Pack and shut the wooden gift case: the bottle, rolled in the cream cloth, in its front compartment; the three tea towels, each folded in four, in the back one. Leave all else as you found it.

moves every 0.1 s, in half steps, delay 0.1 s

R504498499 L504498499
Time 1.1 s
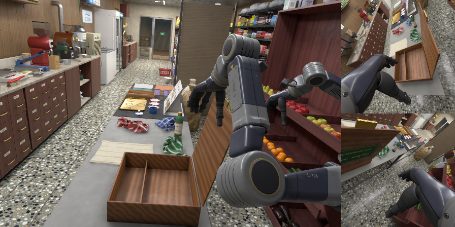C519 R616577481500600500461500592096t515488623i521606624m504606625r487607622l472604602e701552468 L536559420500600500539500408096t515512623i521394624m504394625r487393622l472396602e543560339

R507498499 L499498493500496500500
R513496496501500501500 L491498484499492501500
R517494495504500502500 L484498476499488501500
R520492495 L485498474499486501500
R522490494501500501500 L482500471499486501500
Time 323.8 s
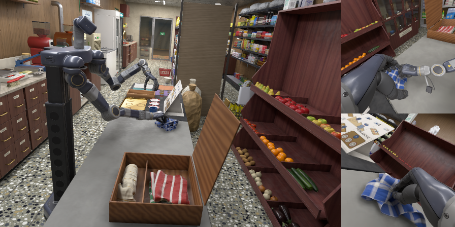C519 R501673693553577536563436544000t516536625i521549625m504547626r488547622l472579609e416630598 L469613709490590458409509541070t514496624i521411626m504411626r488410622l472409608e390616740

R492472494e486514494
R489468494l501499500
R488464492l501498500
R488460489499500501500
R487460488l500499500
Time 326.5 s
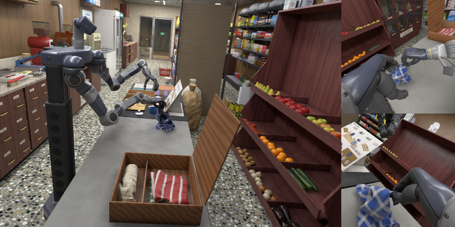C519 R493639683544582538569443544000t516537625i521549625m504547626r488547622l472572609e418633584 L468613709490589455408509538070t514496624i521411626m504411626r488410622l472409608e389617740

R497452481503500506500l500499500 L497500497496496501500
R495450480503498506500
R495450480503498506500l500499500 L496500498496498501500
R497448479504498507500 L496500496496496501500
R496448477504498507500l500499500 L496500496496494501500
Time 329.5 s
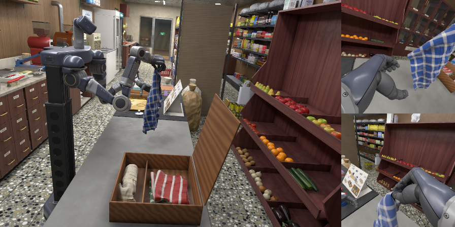C519 R486556631511576565586460532000t516537625i521549625m504547626r488547622l472564609e442599561 L465622689506551414400505496070t514496624i521411626m504411626r488410622l472409608e374642712

R494454463505500503500 L493508480489492499500
R495454464505500503500l500499500 L494508481489492499500
R493456466504502504500 L495506483490492501500
R495458467504502504500l500499500 L495506483490494501500
R493460468505500503500 L494506484490494501500
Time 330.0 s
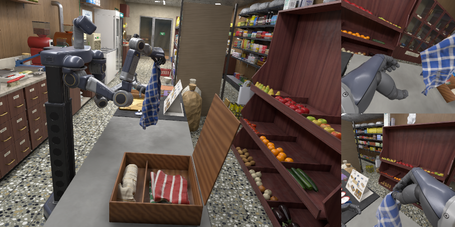C519 R485544621508573568588462530000t516537625i521549625m504547626r488547622l472563609e444590558 L464623684513542410401504487070t514496624i521411626m504411626r488410622l472409608e371646700

R495462470505500503500l500499500 L494508484490492501500
R495462470505500503500 L495506486492492500500
R496464471504502504500l501499500 L495504486492494500500
R494466473504502504500 L495506486492494500500
R494468476505500503500l500499500 L496506487492494500500
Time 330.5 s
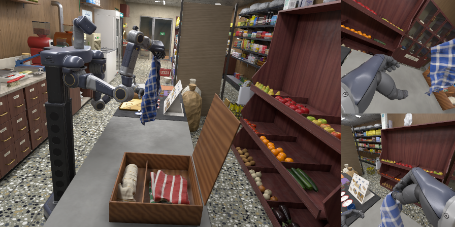C519 R484534614506570571589464528000t516537625i521549625m504547626r488547622l472562609e445584556 L464625681518535408402502481070t514496624i521411626m504411626r488410622l472409608e369648690

R496470477 L495504488493496501500
R495472480503500503500e498476486 L495504488494496500500
R494474481503500503500l500499500 L496504490494496500500
R495478483504500502500 L496504493494496500500
R497480484 L496504493494496500500
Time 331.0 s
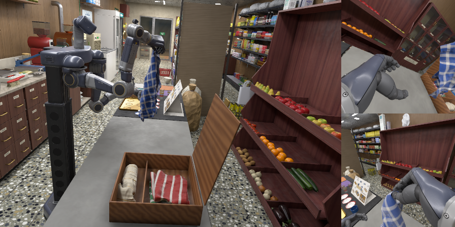C519 R483526608504567574590466526000t516537625i521549625m504547626r488547622l472561609e444577552 L463626677523528407403500476070t514496624i521411626m504411626r488410622l472409608e369648679

R496484490l501499500 L497502494
R496492496 L497500497
Rl500499500
hold
Rl500499500
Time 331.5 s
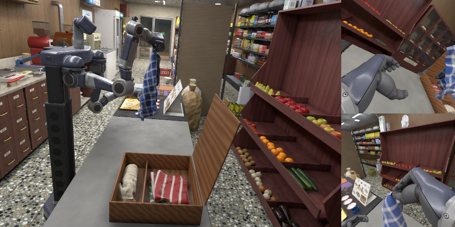C519 R483524606504567574590466526000t516537625i521549625m504547626r488547622l472560609e444575552 L463627676524526407403500475070t514496624i521411626m504411626r488410622l472409608e368648676

hold
Rl500499500
R497500503
Rl500499500
R497500503
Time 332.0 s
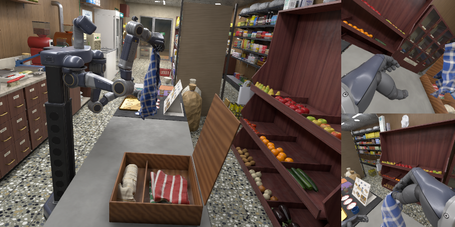C519 R483524606504567574590466526000t516537625i521549625m504547626r488547622l472558609e444575552 L463627676524526407403500475070t514496624i521411626m504411626r488410622l472409608e368648676

Rl500499500
hold
Rl500499500
hold
Rl501499500
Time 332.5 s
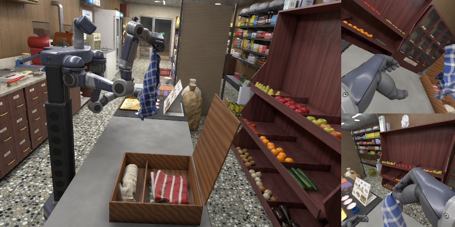C519 R483524607504567574590466526000t516537625i521549625m504547626r488547622l472557609e444576552 L463627676524526407403500475070t514496624i521411626m504411626r488410622l472409608e368648676

hold
Rl500499500
hold
hold
Rl500499500
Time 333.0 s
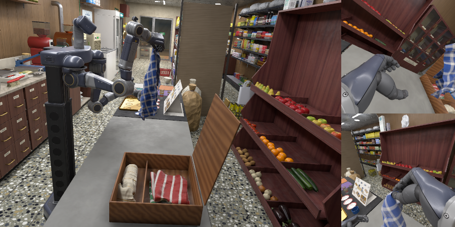C519 R483524607504567574590466526000t516537625i521549625m504547626r488547622l472556609e444576552 L463627676524526407403500475070t514496624i521411626m504411626r488410622l472409608e368648676

hold
hold
Rl500499500
hold
hold
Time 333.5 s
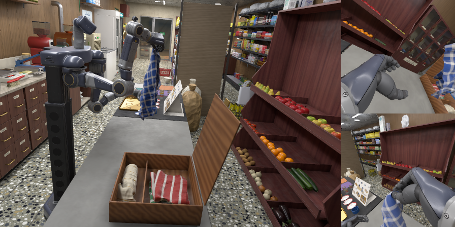C519 R483524607504567574590466526000t516537625i521549625m504547626r488547622l472554609e444576552 L463627676524526407403500475070t514496624i521411626m504411626r488410622l472409608e368648676

Rl501499500
hold
hold
Rl500499500
hold
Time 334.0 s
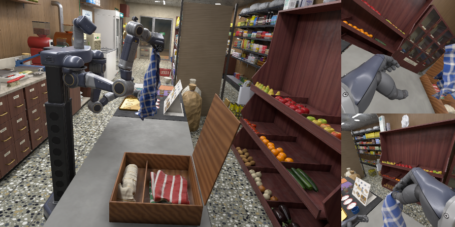C519 R483524607504567574590466526000t516537625i521549625m504547626r488547622l473553609e444576552 L463627676524526407403500475070t514496624i521411626m504411626r488410622l472409608e368648676

hold
Rl500499500
hold
hold
Rl500499500
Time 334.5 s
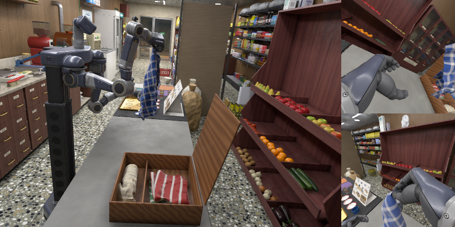C519 R483524607504567574590466526000t516537625i521549625m504547626r488547622l473552609e444576552 L463627676524526407403500475070t514496624i521411626m504411626r488410622l472409608e368648676

hold
hold
Rl500499500
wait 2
Rl500499500
hold
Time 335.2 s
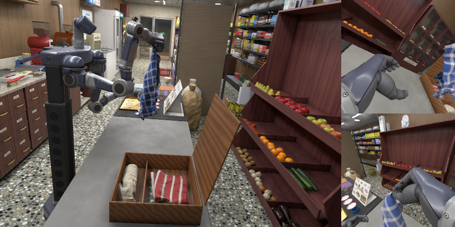C519 R483524607504567574590466526000t516537625i521549625m504547626r488547622l472550609e444576552 L463627676524526407403500475070t514496624i521411626m504411626r488410622l472409608e368648676

hold
R497498500499498499500l501499499
R497498500497496497500
R497498500496494496500
R497498500496492496500l500501500
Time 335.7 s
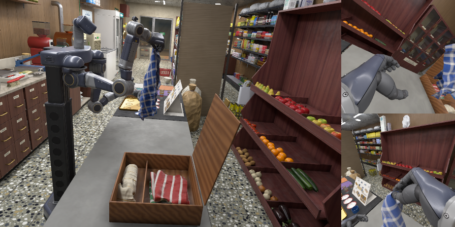C519 R483524606504568574589465528000t516537625i521549625m504547626r488547622l473549608e444575552 L463627676524526407403500475070t514496624i521411626m504411626r488410622l472409608e368648676

R496498501495490494500
R496498501495490494500
R497498500493490493500
R497498500493488493500
R497498500493488493500
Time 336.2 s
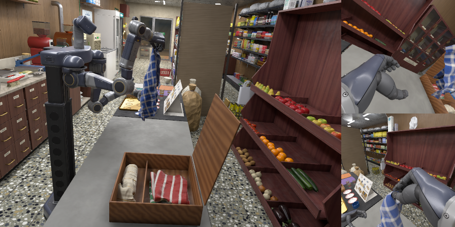C519 R483524606501571570585462537000t516537625i521549625m504547626r488547622l473550609e444574553 L463627676524526407403500475070t514496624i521411626m504411626r488410622l472409608e368648676

R497498500494488490500
R496496498494486490500l500501500
R496496498492486491500
R497498500491486490500
R497500500491484490500
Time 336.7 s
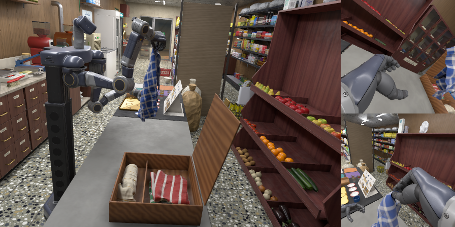C519 R483524606499576565576458550000t516537625i521549625m504547626r488547622l473550609e445571553 L463627676524526407403500475070t514496624i521411626m504411626r488410622l472409608e368648676

R497498500491484490500
R496496501491484490500
R496498501491484490500l500501500
R496498501491484490500
R497498500491482490500
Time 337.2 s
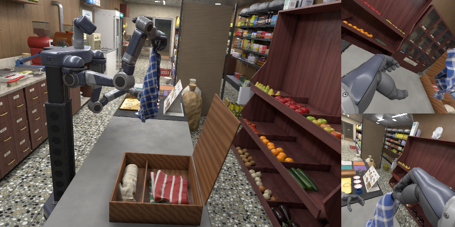C519 R483524606497582557561456566000t515537625i521550625m504547626r488547622l473551609e445566555 L463627676524526407403500475070t514496624i521411626m504411626r488410622l472409608e368648676

R497498500489482488500
R497498500491484487500
R494498500491484487500
R494498500494484487500
R496498498495484486500
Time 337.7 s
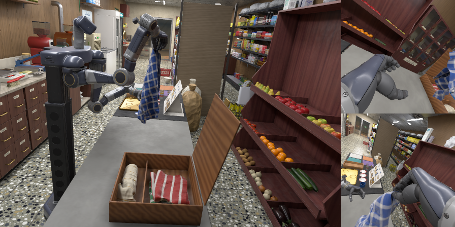C519 R482524605498587550546457577000t515537625i521550625m504547626r488547622l473551609e444562556 L463627676524526407403500475070t514496624i521411626m504411625r488410622l472409608e368648676

R495498497497484484500
R495498497498484483500
R495498497498486483500
R495498497498486483500e496494490
R495498497498486483500e494492481
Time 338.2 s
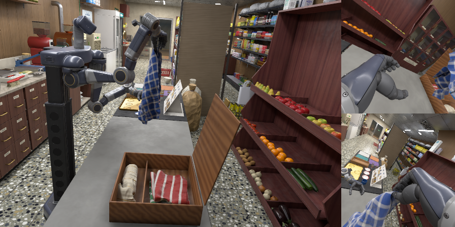C519 R482524605505588547526454585000t515537625i521550625m504547626r488547622l473551609e444560556 L463627676524526407403500475070t514496624i521411626m504411626r488410622l472409608e368648676

R496498496497486484500
R496500496497486484500
R496500498498486486500
R496500498499486484500
R495498497499488484500
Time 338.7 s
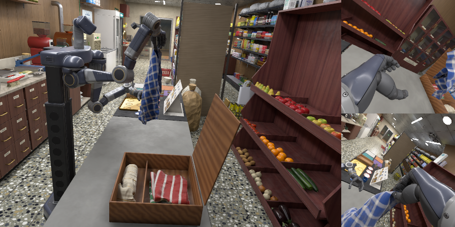C519 R482524604512588546507453588000t515537625i521550625m504547626r488547622l473551609e444559555 L463627676524526407403500475070t514496624i521411626m504411626r488410622l472409608e368648676

R495498497498488486500
R495498497496488487500
R493500498498488489500
R496500498499490487500
R497500497498490489500e496496496
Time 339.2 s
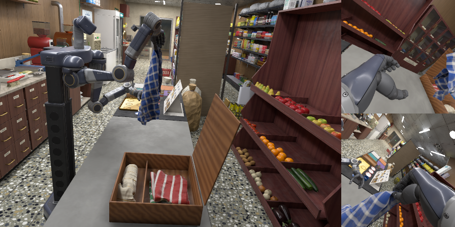C519 R482524603518587546491455589000t515537625i521549625m504547626r488547622l473551609e444558555 L463627676524526407403500475070t514496624i521411626m504411626r488410622l472409608e368648676

R496498498499490490500
R495498497499492490500e496494490
R496500498498492491500
R496500498499494493500
R496498498500494494500
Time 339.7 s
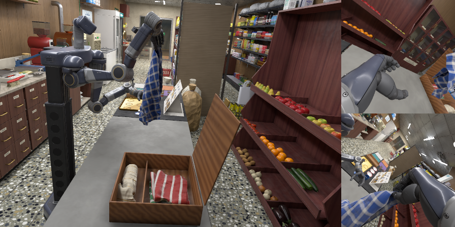C519 R482524602522586547480457588000t515537625i521549625m504547626r488547622l473551609e443556554 L463627676524526407403500475070t514496624i521411626m504411626r488410622l472409608e368648676

hold
hold
hold
hold
hold
